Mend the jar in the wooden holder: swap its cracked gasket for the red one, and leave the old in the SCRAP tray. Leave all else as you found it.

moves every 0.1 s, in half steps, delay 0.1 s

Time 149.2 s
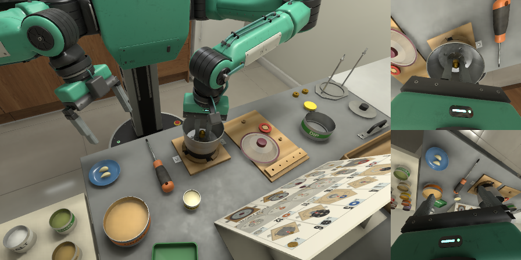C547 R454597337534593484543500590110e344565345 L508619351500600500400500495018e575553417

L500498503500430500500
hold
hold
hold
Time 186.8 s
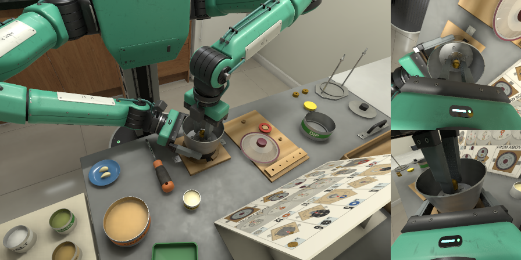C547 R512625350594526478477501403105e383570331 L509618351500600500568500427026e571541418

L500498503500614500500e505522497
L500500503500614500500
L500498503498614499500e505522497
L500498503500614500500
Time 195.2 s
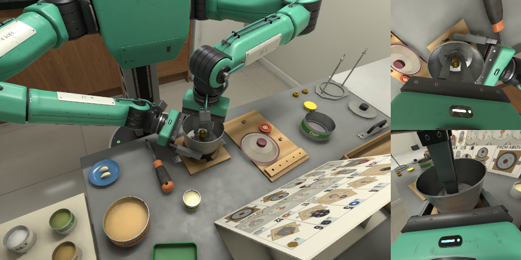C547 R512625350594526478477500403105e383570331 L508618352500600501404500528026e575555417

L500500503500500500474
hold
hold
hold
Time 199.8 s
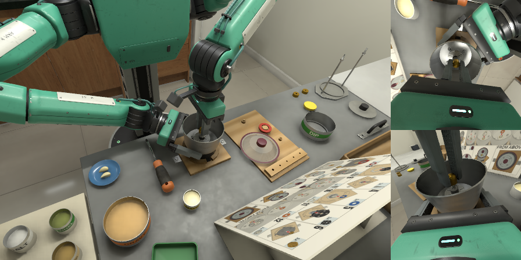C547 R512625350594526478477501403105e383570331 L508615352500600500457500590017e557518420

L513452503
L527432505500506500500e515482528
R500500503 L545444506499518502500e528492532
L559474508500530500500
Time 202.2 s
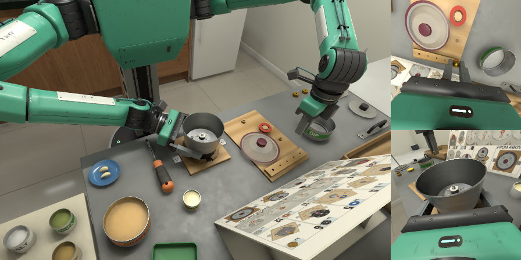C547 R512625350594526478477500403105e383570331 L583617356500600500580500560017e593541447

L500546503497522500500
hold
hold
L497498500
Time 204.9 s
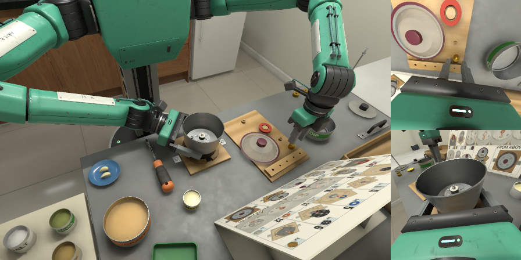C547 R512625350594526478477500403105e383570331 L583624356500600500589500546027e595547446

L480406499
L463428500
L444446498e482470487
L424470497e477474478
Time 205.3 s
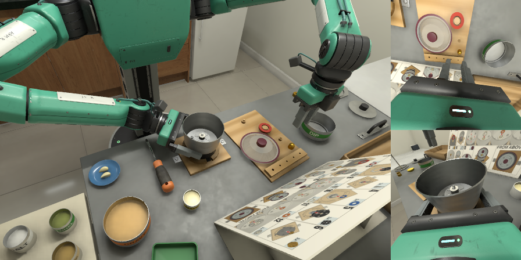C547 R512625350594526478477500403105e383570331 L579608356500600500589500546027e592538448

L407484495e475480471
L397494495e474486465
L396496493e471484460
L395498495e466484456
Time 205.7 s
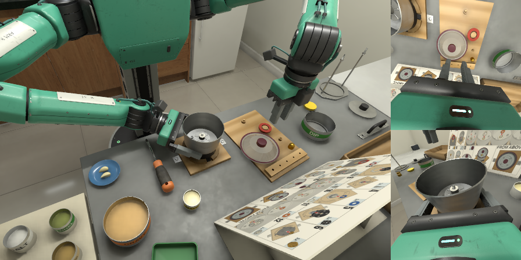C547 R512625350594526478477500403105e383570331 L558604354500600500589500546027e588533443

L395498495e462486455
L392498495e459488452
L392500495e456488453
L393498494e453490450
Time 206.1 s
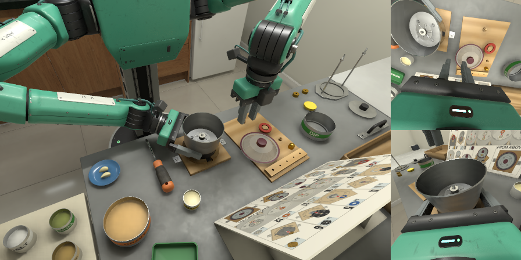C547 R512625350594525478477500403105e383570331 L535604353500600500589500546027e580529435

L396500493e450492450
L403506494e451494453
L418516499
L448540500
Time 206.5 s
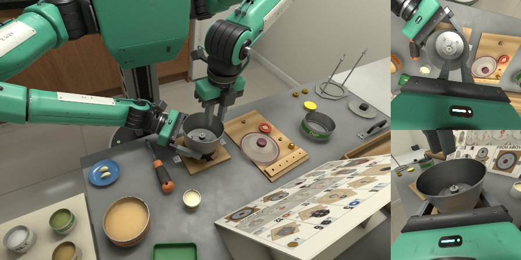C547 R512625350594525478477500403105e383570331 L513605351500600500589500546027e569526425

L476560501
L494546500
hold
L502498504
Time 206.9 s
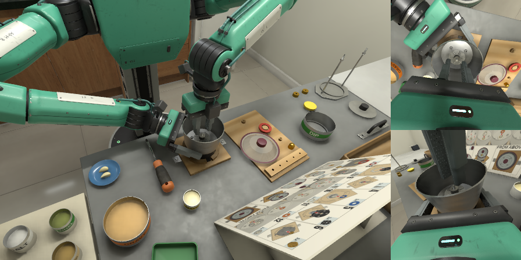C547 R512625350594525478477501403105e383570331 L508614351500600500589500546027e566530419

hold
L500502503
L502518504
L505534507e499514492
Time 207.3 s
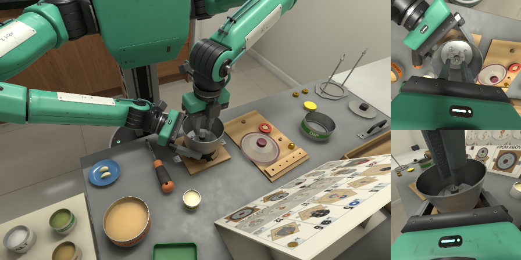C547 R512625350594525478477501403105e383570331 L508614351500600500589500546027e566530419

L503536505
L502526504
L500514503
hold
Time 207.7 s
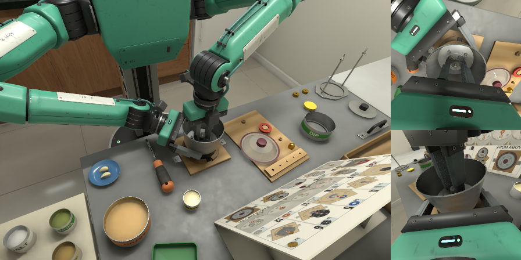C547 R512625350594525478477501403105e383570331 L509622352500600500589500546027e566533418

hold
L500498503500500500495
hold
L500498503500500500495
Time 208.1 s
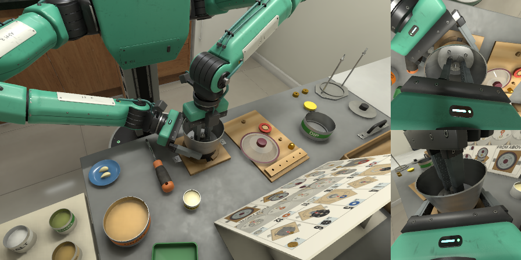C547 R512625350594525478477501403105e383570331 L509622352500600500589500546023e566533418

hold
L500498503500500500495
hold
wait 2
L502488501500500500495
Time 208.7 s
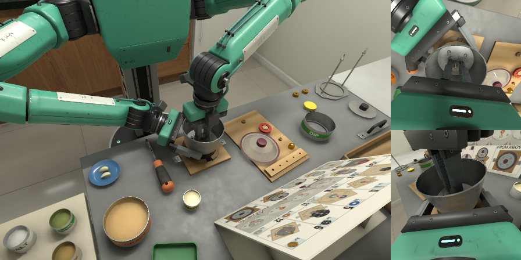C547 R512625350594525478477501403105e383570331 L509622352500600500589500546017e566533418

L502476501
L500458503
L502442504500500500504
L511426512e505468525
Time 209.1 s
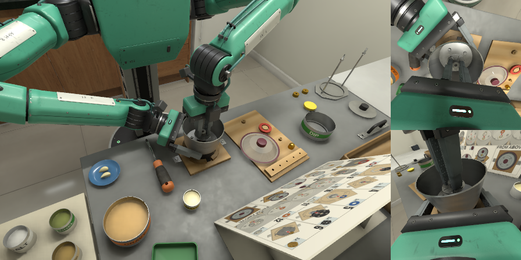C547 R512625350594525478477501403105e383570331 L509618352500600500589500546017e567531419

L523422522e515462538
L545446540
L565476557
L577496567
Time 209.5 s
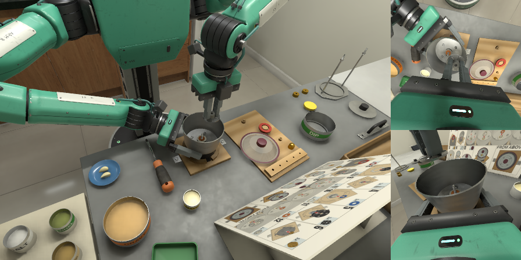C547 R512625350594525478477501403105e384570331 L516603357500600500589500546017e570524427

L578502568e559502576
L571512562
L558524552
L545550540
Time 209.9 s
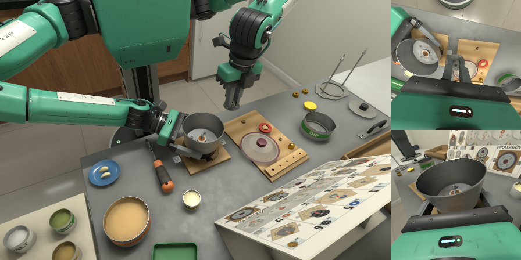C547 R512625350594526478477500403105e383570331 L530604369500600500589500546017e583525442

L532574530e527532515
L517594517e516538490
L505596507e508542475
L499564502e502530479
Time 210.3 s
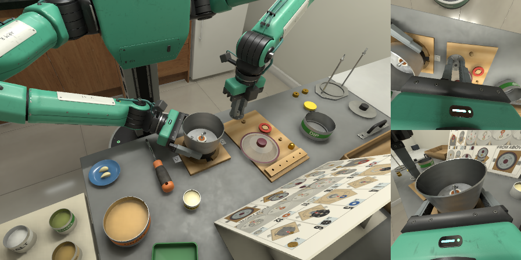C547 R512625350594526478477500403105e383570331 L537622375500600501589500546017e589532446

hold
hold
hold
L500520503
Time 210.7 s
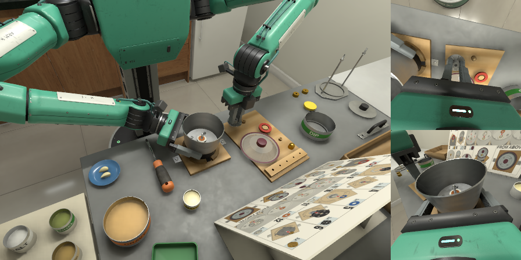C547 R512625350594526478477500403105e383570331 L537627375500600500589500546017e589535444

L499542504
L499544504
L499528502
L499512502
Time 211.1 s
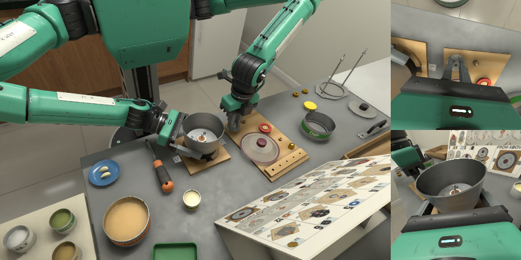C547 R512625350594526478477500403105e383570331 L537634376500600500589500546017e590539442

L499502502498500499510
hold
hold
hold
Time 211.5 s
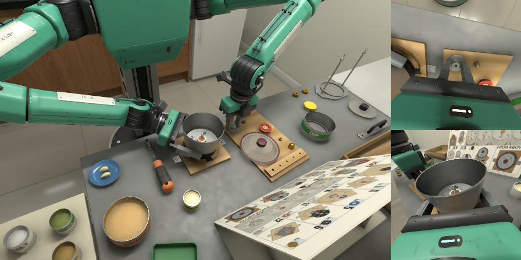C547 R512625350594526478477500403105e383570331 L537635376500600500589500546027e590539441

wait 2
L500478503
L500452503e498478512
L500424503e496464520
L500408500e495460525
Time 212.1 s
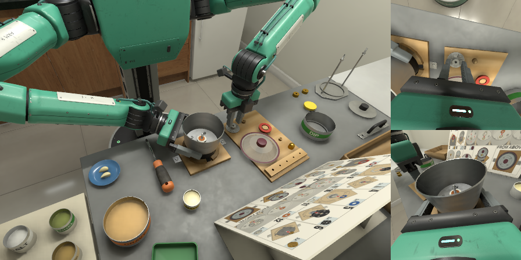C547 R512625350594526478477500403105e383570331 L537631376500600500589500546027e590537443

L495404496e492464519
L488410493e487466510
L474428481e478472486
L460448469500500500497e470478467
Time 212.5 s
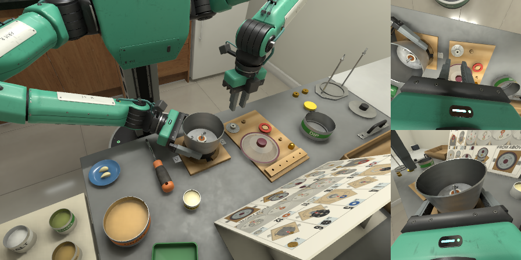C547 R512625350594526478477500403105e383570331 L535610374500600500589500546027e588529447

L446468455e460486445
L436482446e450490432
L428494439e442496423
L424500438e439504423
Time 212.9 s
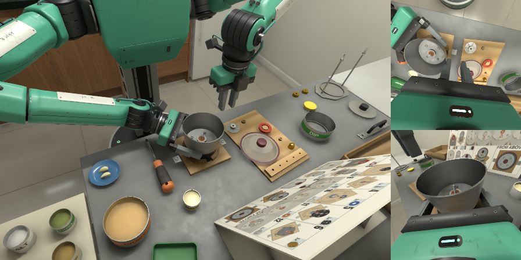C547 R512625350594525478477500403105e383570331 L523604364501600500589500546024e580525438

L430508444e444512430
L442520454e452518439
L466544472e472524456
L486558488499500502500e489530470
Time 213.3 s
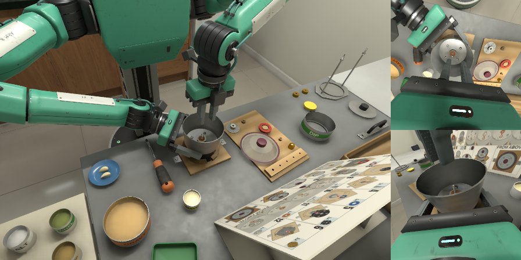C547 R512625350594525478477501403105e383570331 L509607352501600500589499546024e568526423

L497544500
hold
hold
hold
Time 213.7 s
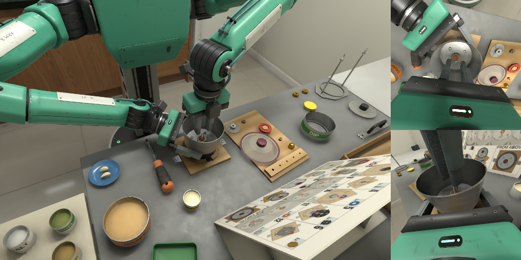C547 R512625350594525478477501403105e383570331 L509615352500600500589500546024e566530419

L502522501
L502546501
L502548501
L502530501
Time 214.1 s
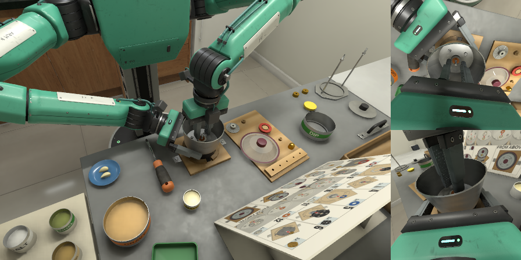C547 R512625350594525478477501403105e383570331 L509621351500600500589500546024e567532418

L500514503
hold
hold
L500502503500500500497
hold
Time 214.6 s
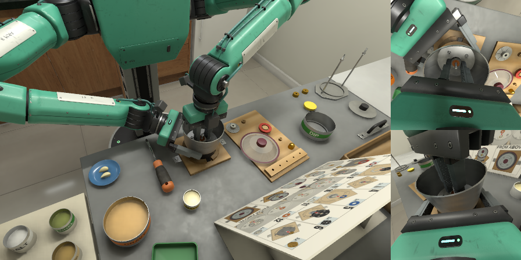C547 R512625350594525478477501403105e383570331 L509624351500600500589500546024e567534417

L500500503500500500497
hold
L500500503500500500497
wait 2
L500500503500500500497
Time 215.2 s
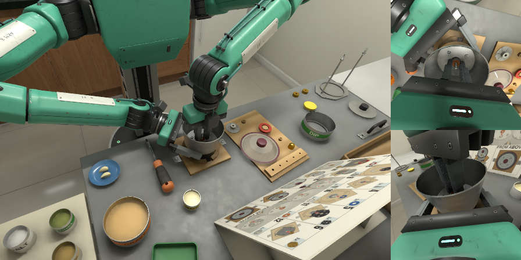C547 R512625350594525478477501403105e383570331 L509624351500600500589500546018e567534417

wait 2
L500490503e496494499
L500478503e496486505
L500454503
L502436504
L514422509
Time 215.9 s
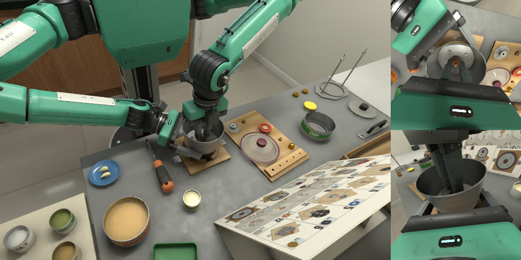C547 R512625350594525478477501403105e383570331 L509619351500600500589500546018e566531418

L528420516e517470535
L551444530e534480547
L572474542e549494557
L591494550e560504566
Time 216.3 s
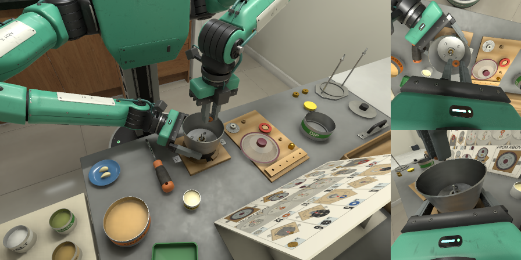C547 R512625350594525478477501403105e384570331 L514605354500600500589500546018e570525426

L596498554e563510571
L594502553e559514570
L588506551e551516567
L578514544e543520557
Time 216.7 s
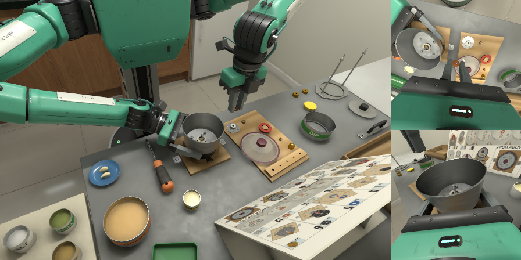C547 R512625350594526478477500403105e383570331 L531604363500600499589500546018e583526442

L567526538e535524545
L551552530e527530528
L537576521e522538511
L519594511e515542489
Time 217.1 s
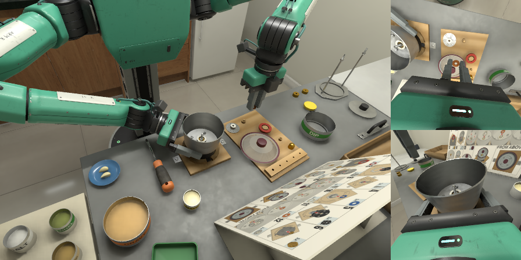C547 R512625350594526478477500403105e383570331 L547608372500600499589500546018e591531452

L506596505e508542475
L500562503
L499522502
hold
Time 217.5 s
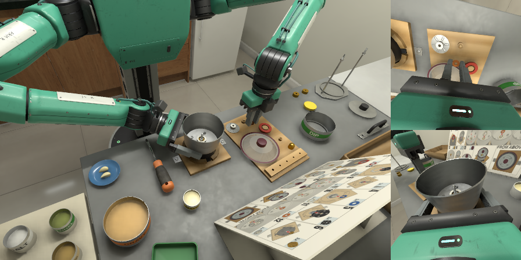C547 R512625350594526478477501403105e383570331 L551629374500600500589500546018e594539450

hold
L499518502
L498538499
L498540499
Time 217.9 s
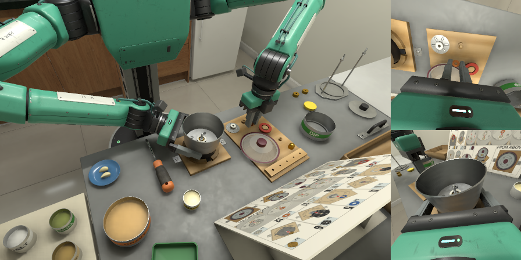C547 R512625350594526478477500403105e383570331 L551630374500600500589500546018e594540450

L500526500
L499512502
L499502502500500500506
hold
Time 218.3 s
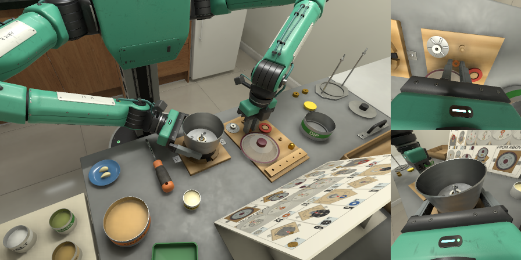C547 R512625350594526478477500403105e383570331 L551636373500600500589500546018e594543447

L500502503
hold
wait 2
L500480503e497488503
L500456503e497478510
